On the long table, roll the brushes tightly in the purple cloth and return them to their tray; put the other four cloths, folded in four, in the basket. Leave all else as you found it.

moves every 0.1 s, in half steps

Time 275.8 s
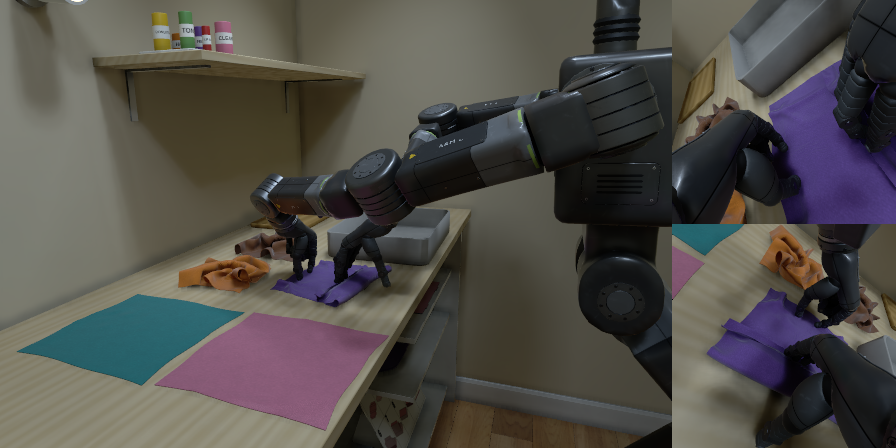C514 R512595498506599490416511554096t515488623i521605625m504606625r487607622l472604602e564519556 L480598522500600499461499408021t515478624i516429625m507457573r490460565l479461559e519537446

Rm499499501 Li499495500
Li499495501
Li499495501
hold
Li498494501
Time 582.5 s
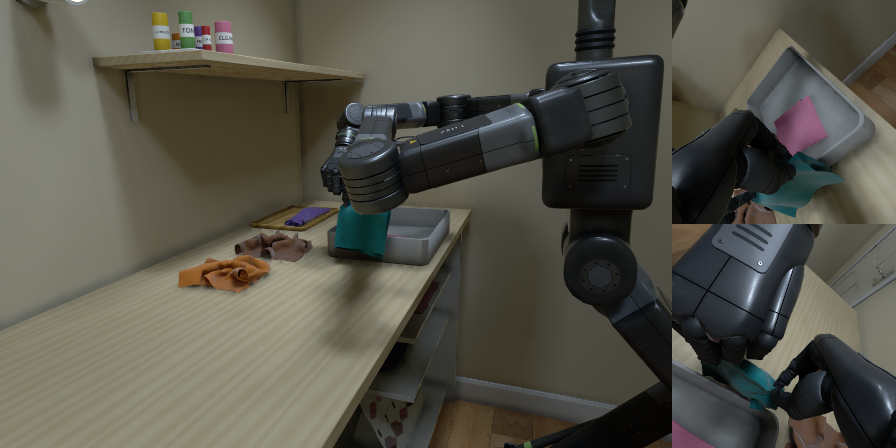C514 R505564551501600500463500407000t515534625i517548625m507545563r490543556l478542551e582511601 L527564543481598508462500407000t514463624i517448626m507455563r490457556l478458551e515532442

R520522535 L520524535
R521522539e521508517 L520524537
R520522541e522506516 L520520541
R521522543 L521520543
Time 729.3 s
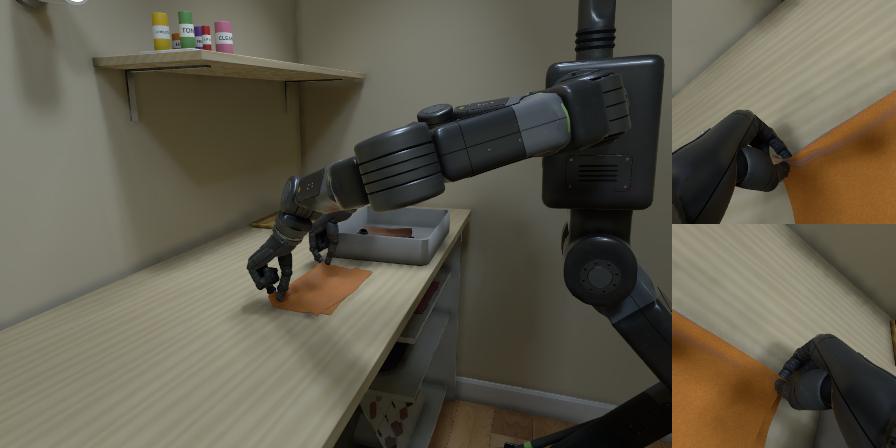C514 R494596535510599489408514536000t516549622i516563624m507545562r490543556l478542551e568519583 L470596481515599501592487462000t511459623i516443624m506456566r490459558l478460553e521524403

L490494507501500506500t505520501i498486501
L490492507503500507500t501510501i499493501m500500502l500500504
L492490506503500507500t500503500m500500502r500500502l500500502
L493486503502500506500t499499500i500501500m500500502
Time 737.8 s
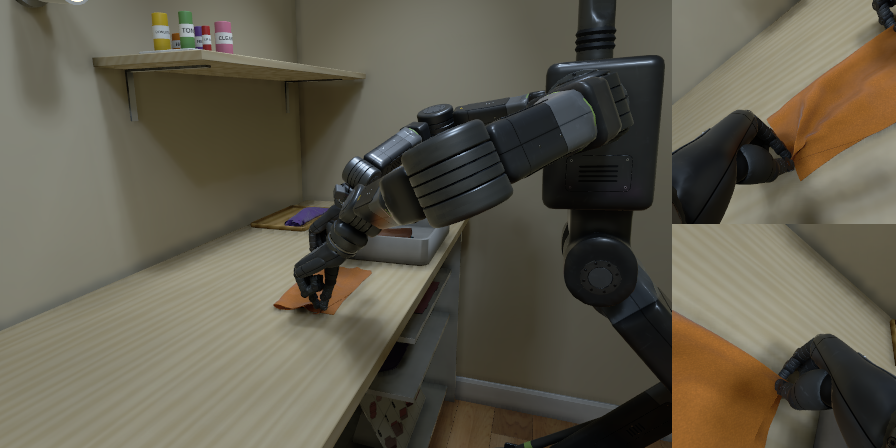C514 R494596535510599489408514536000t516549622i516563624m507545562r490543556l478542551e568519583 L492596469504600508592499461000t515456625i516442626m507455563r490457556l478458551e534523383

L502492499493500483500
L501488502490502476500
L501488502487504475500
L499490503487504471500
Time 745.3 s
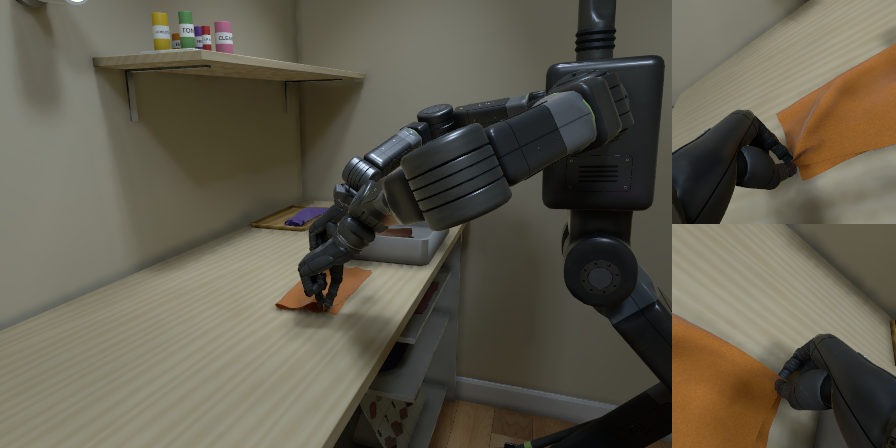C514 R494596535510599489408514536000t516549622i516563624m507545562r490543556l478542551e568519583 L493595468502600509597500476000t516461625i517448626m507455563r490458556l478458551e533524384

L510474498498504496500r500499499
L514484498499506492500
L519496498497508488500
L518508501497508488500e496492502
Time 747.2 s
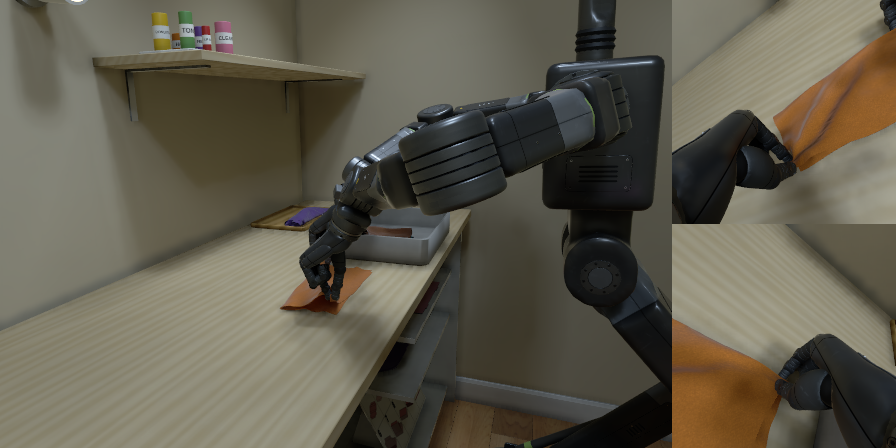C514 R494596535510599489408514536000t516549622i516563624m507545562r490543556l478542551e568519583 L496590468515599504594487468000t516460625i517448626m507455563r490457556l478458551e532520384

L490464513496502491500
L487468514496500491500
L487470514499500492500
L488472512499500492500
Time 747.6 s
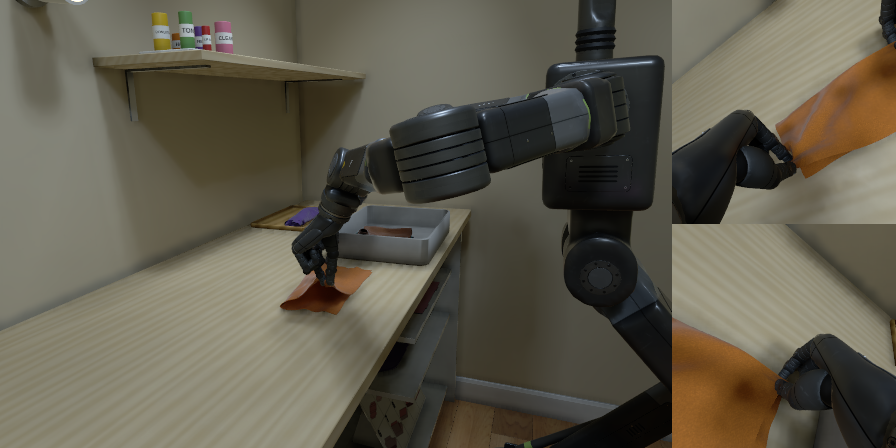C514 R494596535510599489408514536000t516549622i516563624m507545562r490543556l478542551e568519583 L493584471521598502593480468000t516460625i517448626m507455563r490457556l478458551e529518387

L490474511497502493500
L491478510498502494500
L497484508498500496500
hold
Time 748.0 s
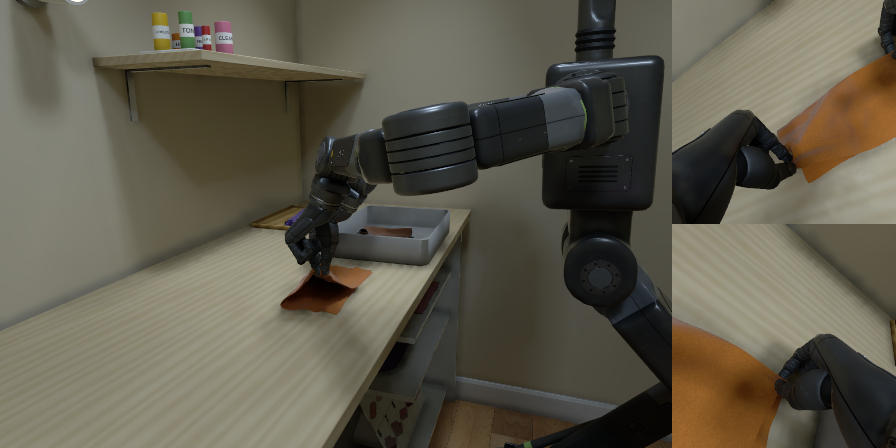C514 R494596535510599489408514536000t516549622i516563624m507545562r490543556l478542551e568519583 L492580473526597501592476468000t515460625i517448626m507455563r490457556l478458551e527517390

hold
hold
hold
L507504497501500502500
L511512495
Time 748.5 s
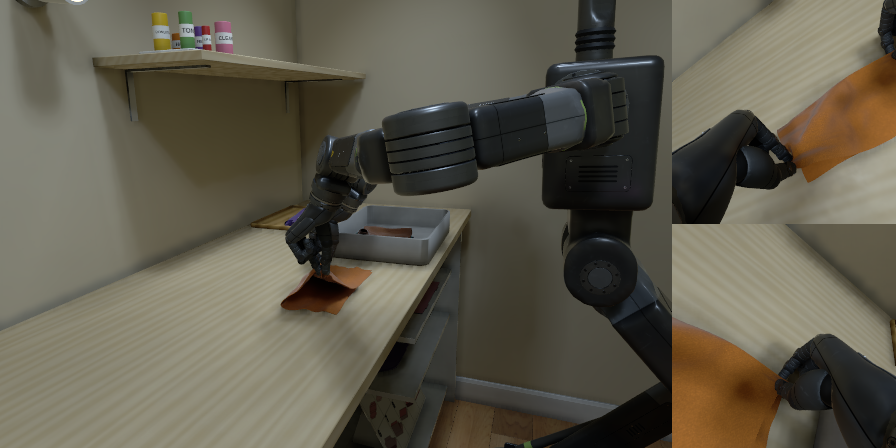C514 R494596535510599489408514536000t516549622i516563624m507545562r490543556l478542551e568519583 L492580473526597501592476468000t515460625i516448626m507455563r490457556l478458551e528517389

L516516491501500502500
L516516491502500504500
L517518488
L518522490500500504500
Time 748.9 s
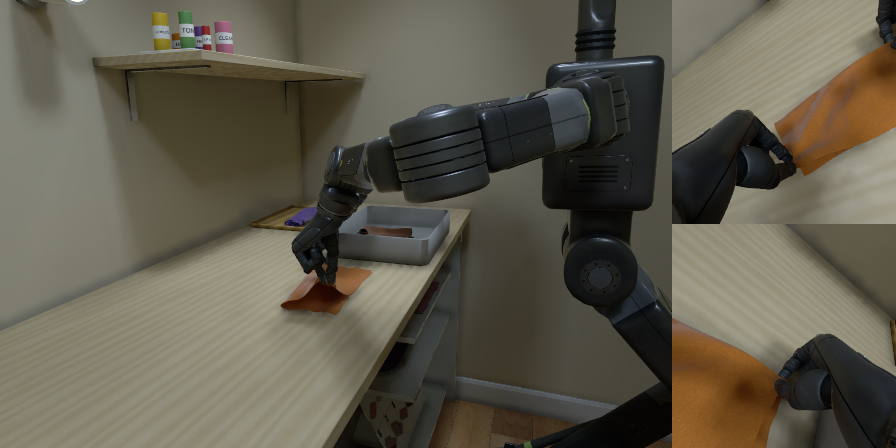C514 R494596535510599489408514536000t516549622i516563624m507545562r490543556l478542551e568519583 L494584471524597502592478468000t515460625i517448626m507455563r490457556l478458551e530518387

L518524490500500504500e509502490
L515526489502500506500
L511526491502498506500
L510528493
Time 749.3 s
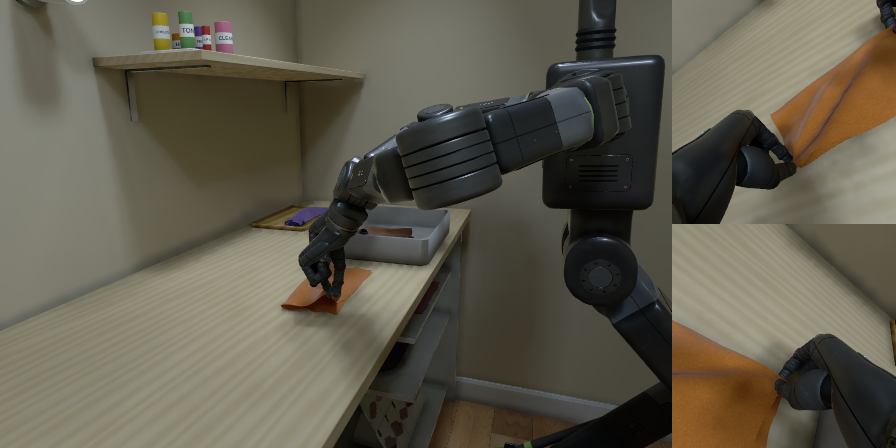C514 R494596535510599489408514536000t516549622i516563624m507545562r490543556l478542551e568519583 L497590468520598503593482468000t516460625i517448626m507455563r490457556l478458551e532519385

L507524497502500504500
L503524497502500506500
L502522499502500506500
L502518499501500506500
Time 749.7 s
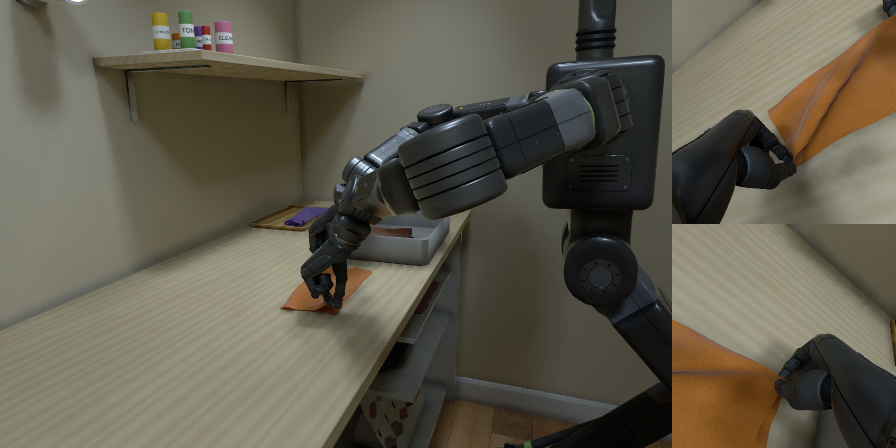C514 R494596535510599489408514536000t516549622i516563624m507545562r490543556l478542551e568519583 L497596468517598504593485468000t516460625i517448626m507455563r490457556l478458551e533521384

L503510501
hold
hold
hold
R499498503t501511495i502487496m500500501r500500501l500500501 L506496499502498504500t501487495i502513495m500500501r500500501
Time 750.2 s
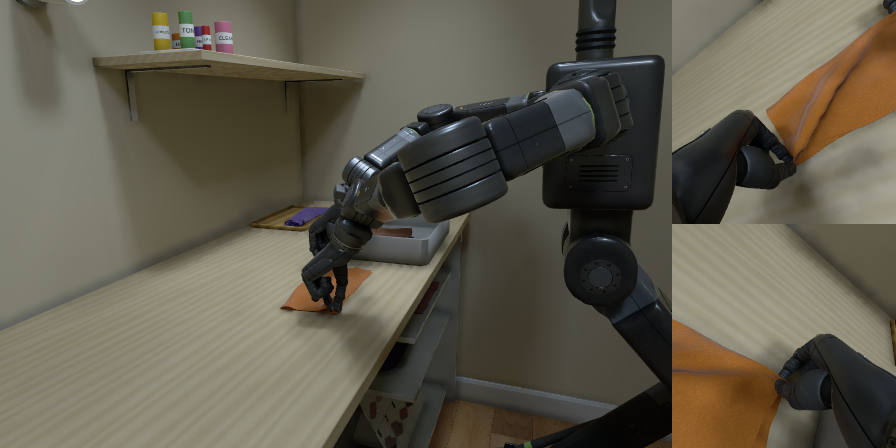C514 R494596535510599489408514536000t516549622i516563624m507545562r490543556l478542551e568519583 L497597468516599504594486468000t515460625i516448626m507455563r490457556l478458551e533522384

R495498504t500494500i500497499m500499505r500500503l501499503 L510496498502498510500t500501498i500498499m500501505r500501504l500501501
R493496505501500502500t499475502i499509501m500498508r501496506l501498507 L511496495504498514500t500516500i499481501m500501509r500502508l501502506
R492494506t499472502i498513501m500500506r500497508l500499504 L513494494505500515500t500521500i499478500m500499507r500501506l500502505
R490494507502500504500t499475501i499513501m500500504l500499502 L514490496506500513500t500520500i499479499m500500503r500501503l500501503
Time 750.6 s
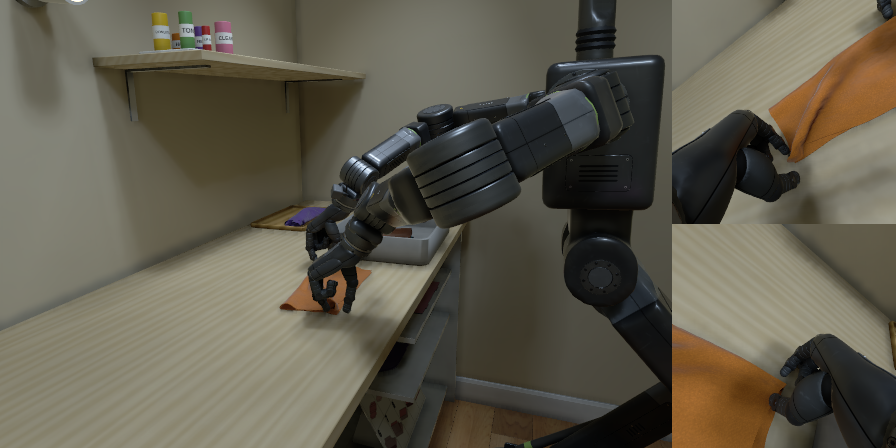C514 R492596536510599490408513537012t515529624i515570625m507543570r490540562l478540556e567519583 L499596467508599506595495468014t515473625i516433626m507456571r490459563l479461556e535523382

R490494507502500506500t500488500m499500505r500501503l500500502 L513488499502500510500t499510500i499490499m499500502r500500502l500500502
R492492506503500507500t500495500r500500502 L508486499501500506500t500503500m499501503r500500502
R493490505503500507500r500500501 L504486500500502504500m500501503r500500502
R493488505l501500501e497490497 L503484501499504503500l501500502
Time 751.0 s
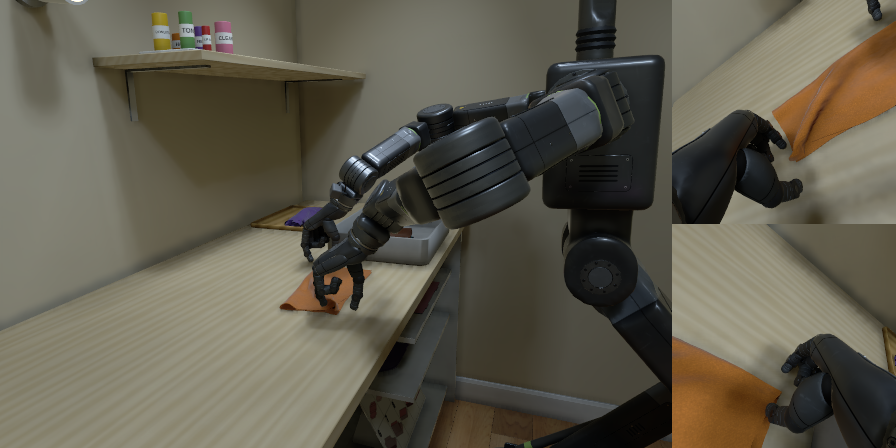C514 R490595537506599492407508537028t515517624i515577625m506543574r490540566l478540558e567519582 L500594466503600508595500468028t515483625i515423625m506456574r490459565l478461558e537523380

R495488504502500504500 L501486502i500501500r500501501
R495488504502500504500 L501488502498502501500
R499488503502500504500l500499501 L503488501498504501500
R499478503502492506500 L502484504498510501500
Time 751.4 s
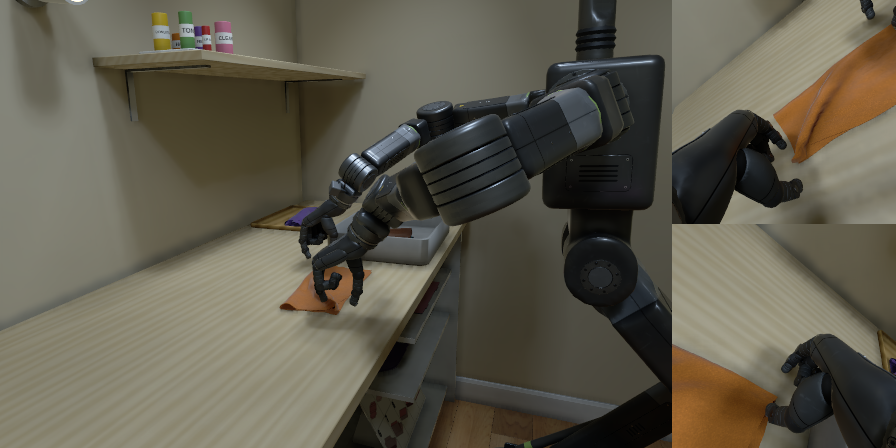C514 R488593538503600493407505536028t515517624i515577625m506543574r490540566l479539559e567518582 L500592466502600506594500465028t515483625i515424625m506457574r490460566l479461559e537522380

R501466502505484507500 L499480507496518502500
R500466500504478505500 L498478510494522502500
R501474497503476503500 L498480510494522502500
R501482497502476504500 L498482510497524503500
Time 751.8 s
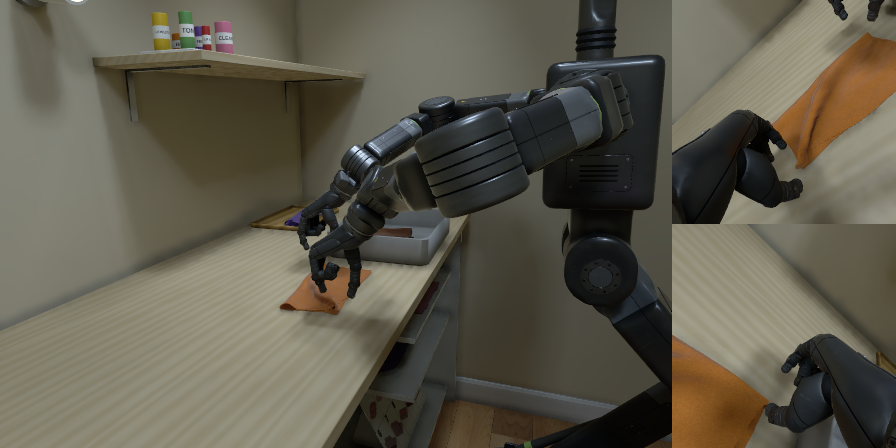C514 R488587538501600496402502522028t515517624i515577625m506543574r490540566l478539560e568514585 L499588468502600503587500452028t515483625i515424625m506457574r490460566l479461559e536520380

R502484495502474504500e507486512 L500486511497526503500
R502486495501472502500e506486508 L500486511497526503500e496486502
R502490495500470500500e502490506 L501488513497528503500
R502490495500468500500 L500488515498530505500
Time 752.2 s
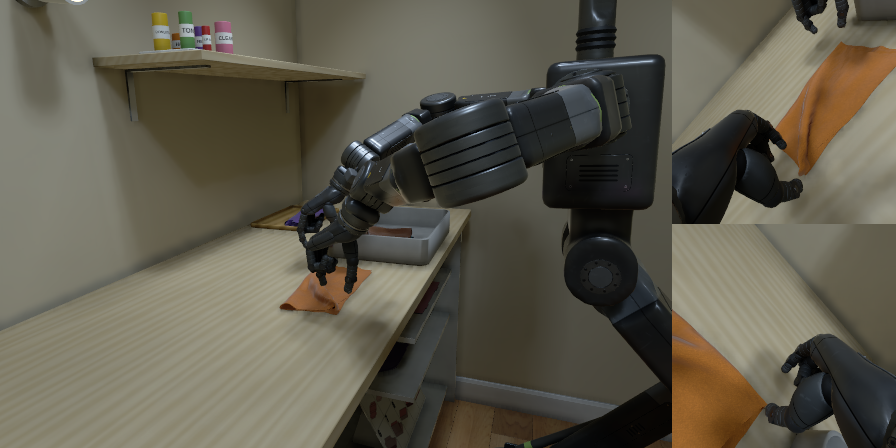C514 R488585536500600497400500505028t515517624i515577625m506543574r490540566l478539560e569512587 L498586470500600501578501438028t515483625i515424625m506457574r490460566l479461559e536517380

R502492495500470500500 L502490514497528503500
R500492496499480503500 L502492510499518503500
hold
hold
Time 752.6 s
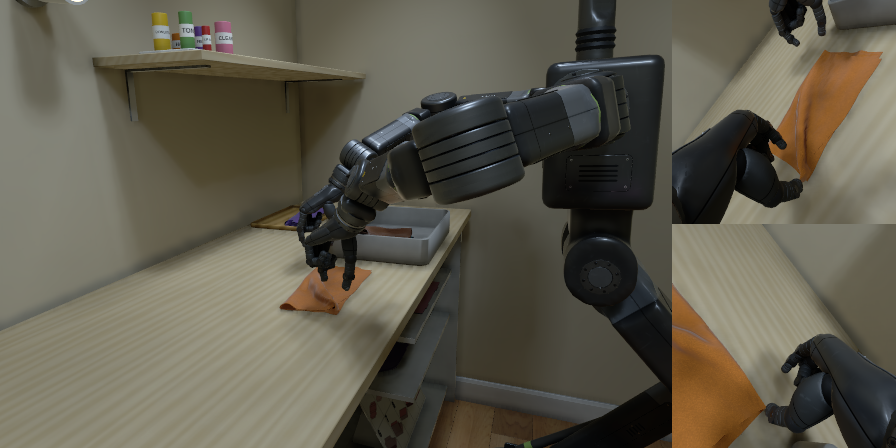C514 R487584535500600497401499490028t515517624i515577625m506543574r490540566l478539560e570512588 L498585472498600500569502428028t515483625i515424625m506457574r490460566l479461559e536517380

hold
hold
R504496498500492500500 L502496506498508501500
R503496497500482500500 L501494508497516503500
R502494495500476500500 L501492513497522503500
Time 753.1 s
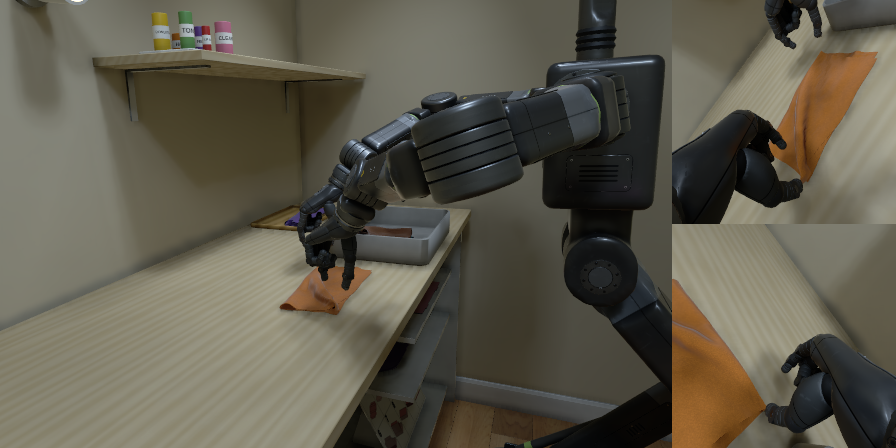C514 R488584535500600497401500484028t515517624i515577625m506543574r490540566l478539560e570511588 L498585472497600500565502424028t515483625i515424625m506457574r490460566l479461559e535516380

R501494493500476500500 L501494513497524503500
R501492493500474500500 L503494512499526503500
R502492490500472500500 L503492512500526504500
R502492490500470500500 L502492514498528505500
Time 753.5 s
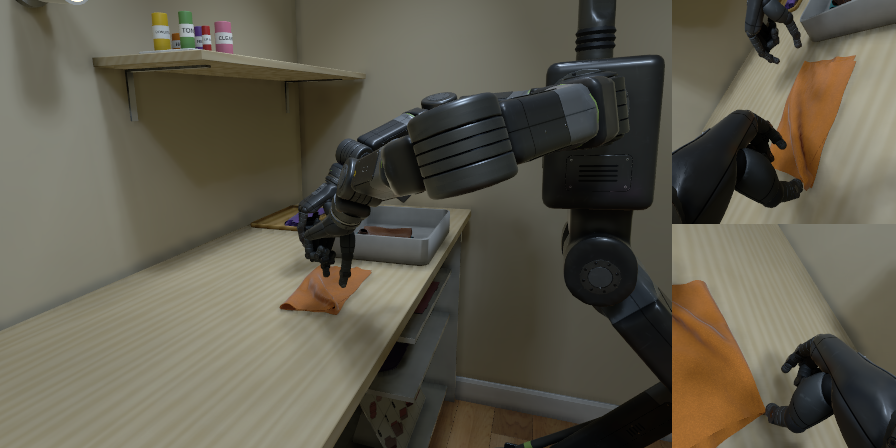C514 R488583534501600497405500469028t515517624i515577625m506543574r490540566l478539560e571512588 L498584474495600499553502415028t515483625i515424625m506457574r490460566l479461559e534516381

R502494488500468500500 L503492516497530503500
R502496488500466500500 L503492516497532503500
R500496485500464500500 L501492517498532505500
R500496480500464500500e490518482 L504494520498532505500e485490515
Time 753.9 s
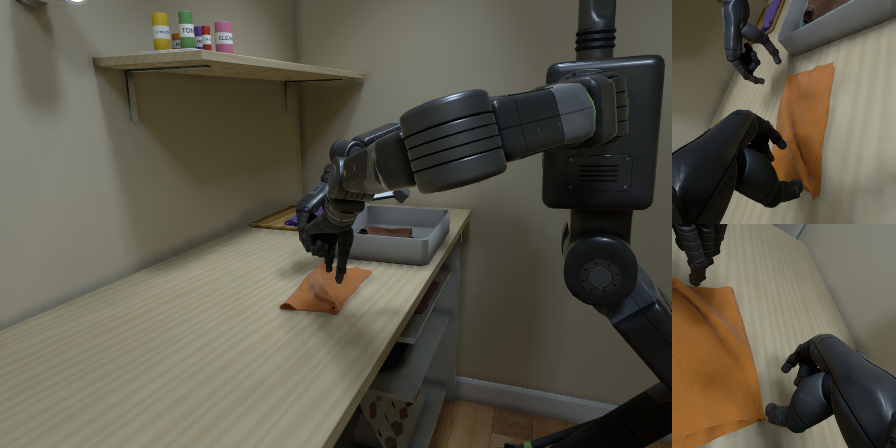C514 R487582531502600497416500445028t515517624i515577625m506543574r490540566l478539560e570515587 L498583478491600499531501405028t515483625i515424625m506457574r490460566l479461559e532515384

R500498474500464500500 L505494522498534505500
R498498470501464502500 L507494525498534505500
R497502464501464502500 L508498529498534505500
R495506459501466502500 L510500533499532507500
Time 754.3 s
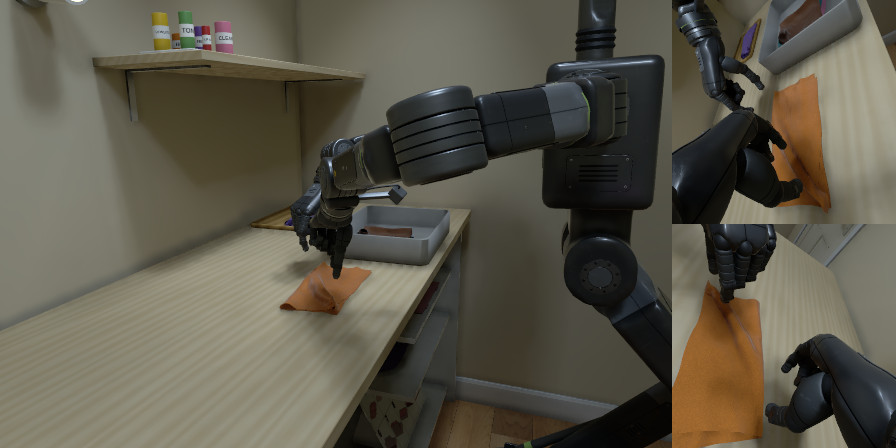C514 R486583524502600498433500426028t515517624i515577625m506543574r490540566l478539560e567520582 L498582483488599500507501400028t515483625i515424625m506457574r490460566l479461559e528514388

R494508455501466502500 L513504536501530506500
R494508455502468504500 L516506541501528506500
R494508455502470504500 L516508543501528506500
R495506459501474502500 L518508542501526506500
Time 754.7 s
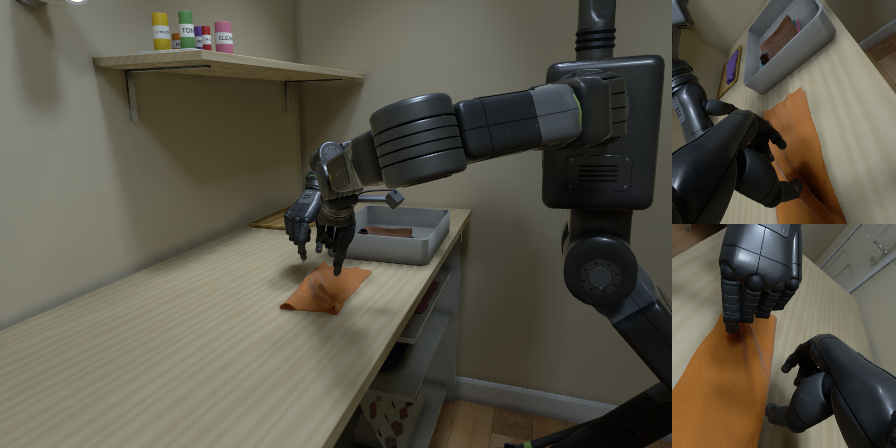C514 R485584516501600499449500414028t515517624i515577625m506543574r490540566l478539560e562524571 L500584490484599503489501401027t515483625i515424625m506457574r490460566l479461559e524515394

R497506462501474502500 L517510539501524506500
R496504465501476502500 L516508537500522504500e482504534
R495508467501478502500 L512510534500520504500
R498524481 L510524522502512504500
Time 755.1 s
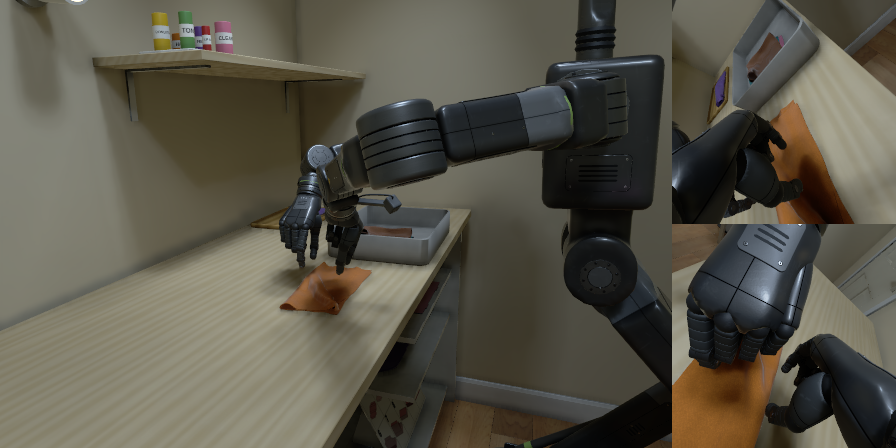C514 R483586507500600500467500406028t515517624i515577625m506543574r490540566l478539560e559526559 L503586498481598506471500404027t515483625i515424625m506457574r490460566l479461559e521517401

R501540493 L506540508
R503542501501500502500 L503544501
R503536501 L503538501
R503528501 L503530501
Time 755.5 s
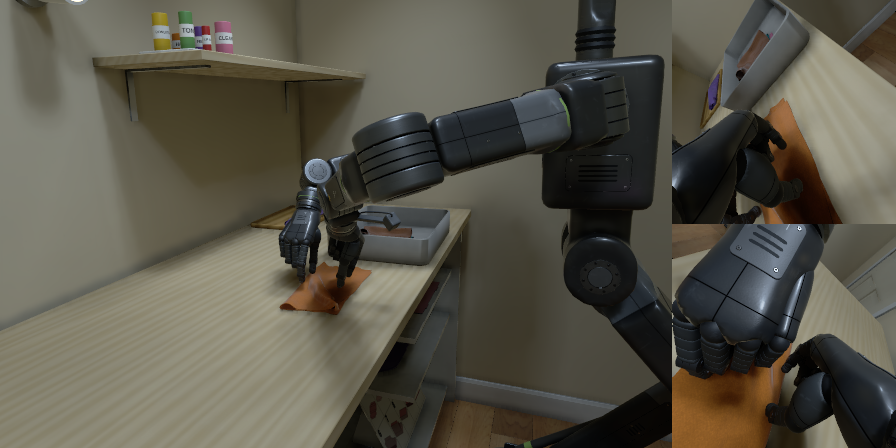C514 R483595506500600500469500405028t515517624i515577625m506543574r490540566l478539560e559531555 L504595499480598507469500405027t515483625i515424625m506457574r490460566l479461559e520521403

R503524501 L503522501
R503516503 L503516501
R504512500 L503512501
hold
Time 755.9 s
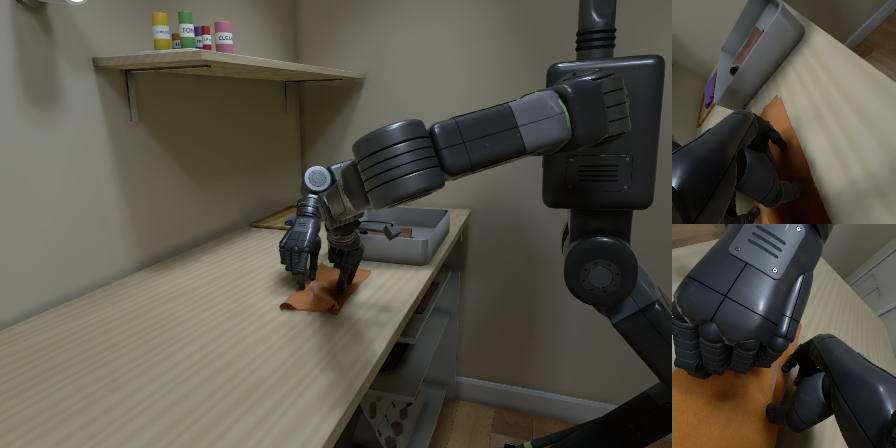C514 R483598506499600500469500405028t515517624i515577625m506543574r490540566l478539560e559533553 L504598499480598507469501405028t515483625i515424625m506457574r490460566l479461559e520523404

R503508503
Rt501501500
Rt501505500i500495500m500500499r500500499l500501499
Rt501508499i501493499m501500497r500500497l501500497
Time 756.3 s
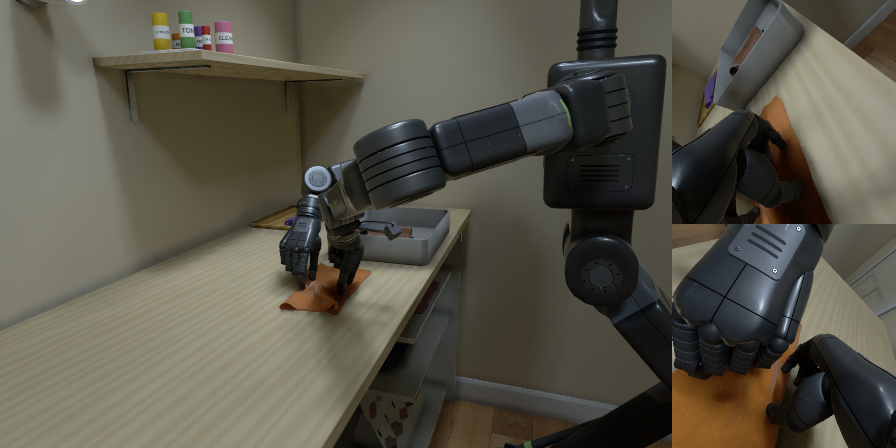C514 R483598506499600500469500405027t514518624i515576625m506543574r490540566l478539559e559533552 L504598499480598507469500405028t515483625i515424625m506457574r490460566l479461559e520523404

Rt501515498i501486498l501500497 Lt500494500i500505500
Rt502523495i502479495m500500497r500500497l501501497
Rt502523494i502480495m500500497r500500497l501501498
Rt502518494i502484495m500500497r500500497l500500498 Lt501494500i501505500
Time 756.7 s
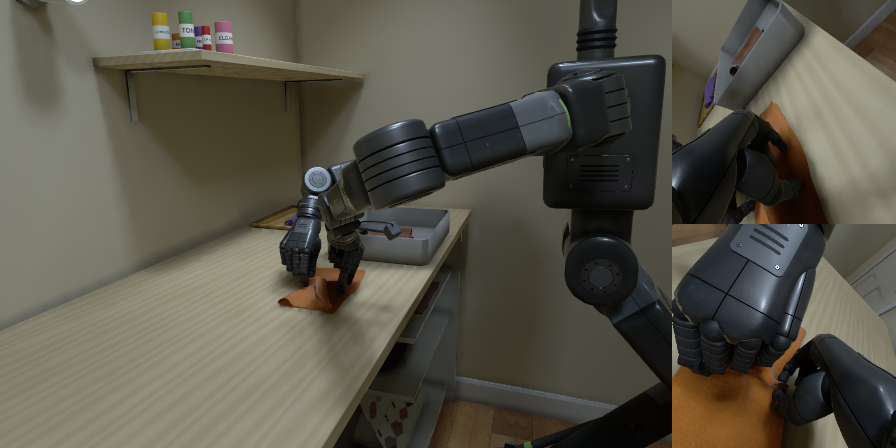C514 R483599507500600500468500405000t516538620i517557621m506543570r490540562l479540556e559533552 L504598500480598507469500405023t514480625i515427625m506457574r490460566l479461559e520523404

Rt502513496i502489496m500500497r500500497l500500498 Li500505500
Ri502489497m500500497r500500497l500500498 Lt501494500i500505500
Rt502513496i502488496m500500497r500501497l500501498 Lt501494500i500506500
Rt501514495i502486495m500500497l500501498 Lt501493500i500506500
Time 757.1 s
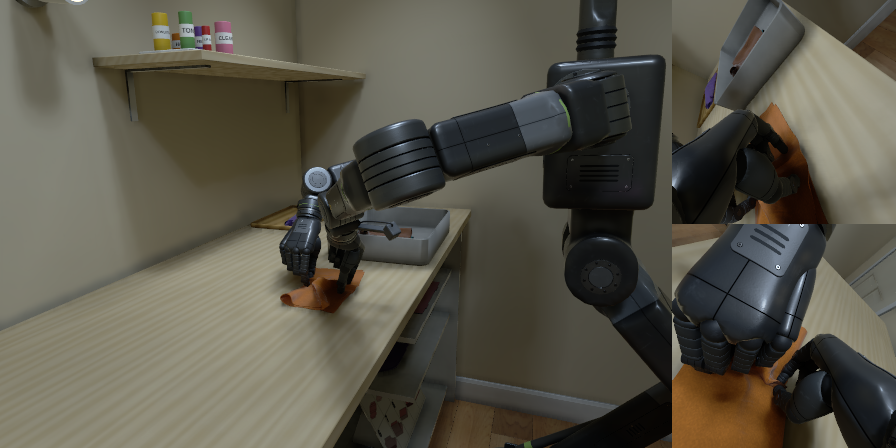C514 R483599506500600500468500405000t516539621i517556622m507543566r490540558l479540553e559533552 L504598500480598507469501405017t514476625i514431626m506457574r490460566l479461559e520523404

Rt501515495i502485494 Lt501493500i501506500
Rt501516495m500501498r500501499l500501499 Lt501493500i501507500
R503504501t502516494i503484493l500501499 Lt501493499i501507499
Rt502517493i503483493m500501499r499501499 Lt501493499i501508499
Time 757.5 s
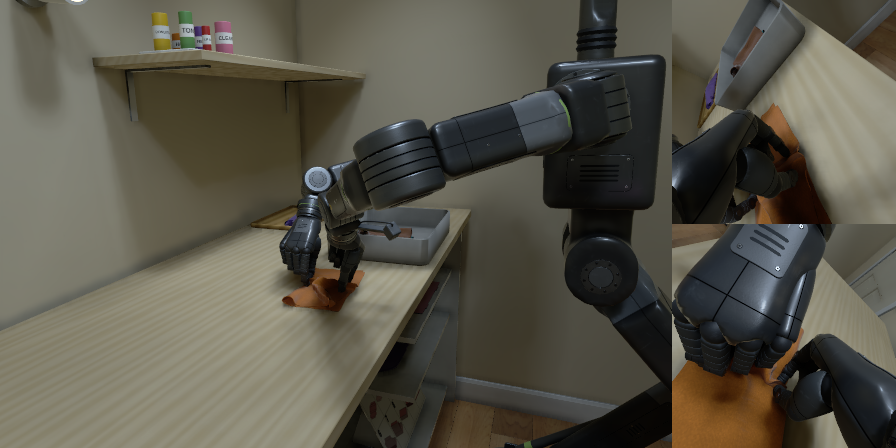C514 R483598506500600500469500405000t516540622i517556623m507544564r490541557l478541551e559533552 L504598500480598507469501405009t514470625i515436626m506457574r490460566l479461559e520523404

Rm500501499r499501499 Lt501493499i501507499
Rt501517493r500501499
Ri503482492r500501499 Lt501495500i501506500
Rt502518493 Lt500496500i500501500
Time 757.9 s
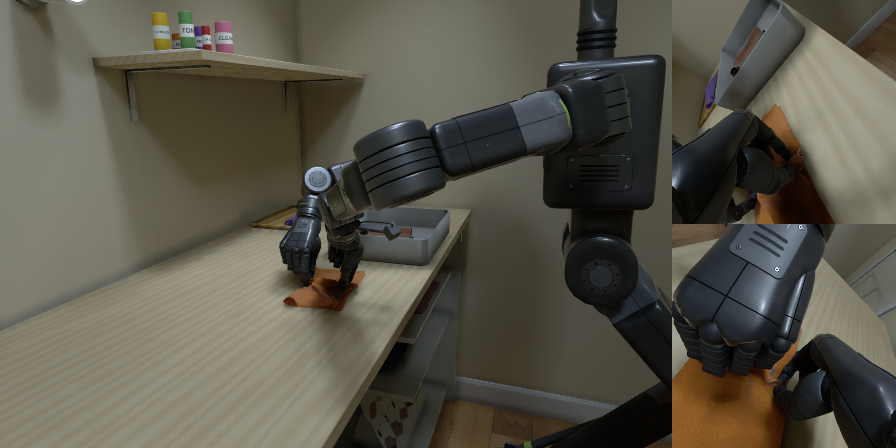C514 R483598506499600500468500405000t516540622i518555623m507545562r490542556l478542551e559533552 L504598500480598508469501405000t515463624i516441626m506457574r490460566l479461559e520523404

Lt500495500
Rr500501500 Lt500494499i500499499
Ri496483492 Lt500493500
Lt501493500
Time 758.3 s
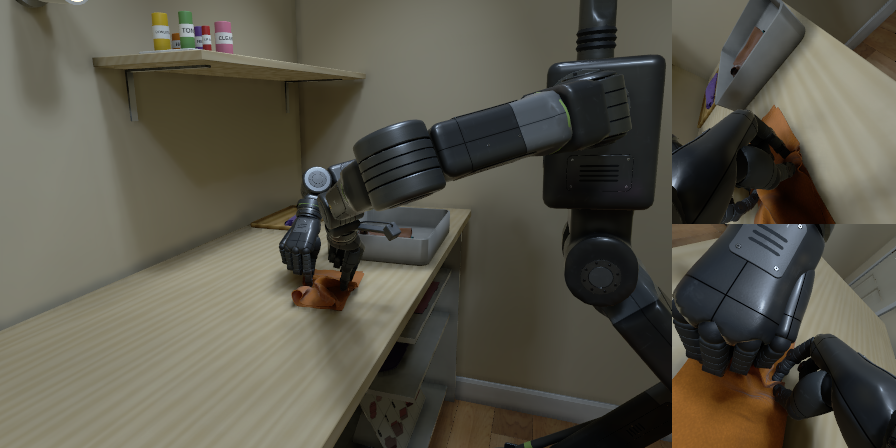C514 R483598506499600500468500405000t516541622i524554623m507545562r490543556l478542551e559533552 L504598500480598508469501405000t514459625i515440625m506457574r490460566l479461559e520523404

hold
Rt502518492 Lt502494497i501506498
Lt502483494i503517495m500500497r500500498l500500498
Lt504474489i505525490r500500497
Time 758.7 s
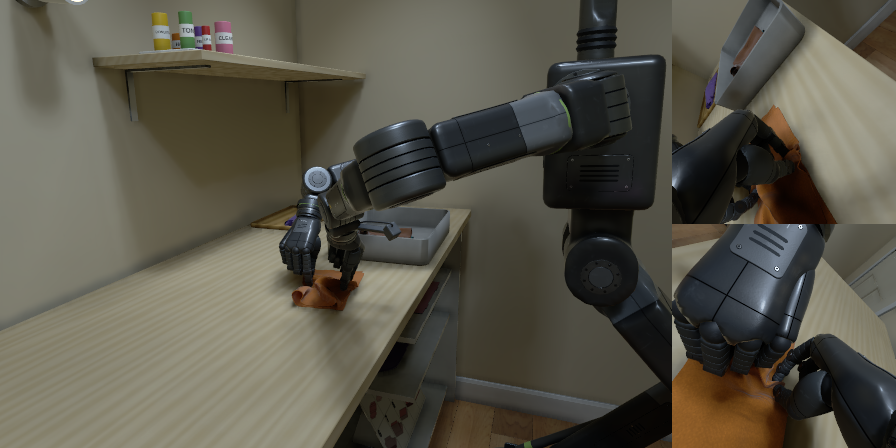C514 R483598506500600500468500405000t516541622i523554623m507545562r490543556l478542551e559533552 L503598500480598507469501405000t514457625i516440625m506457574r490460565l479461559e520523404

Lt504472488i505527489m500500497r500500497l501500497
Lm500500497r500500497
Lm500500497r500500497l501500498
Lm500500497r500500497l500500498
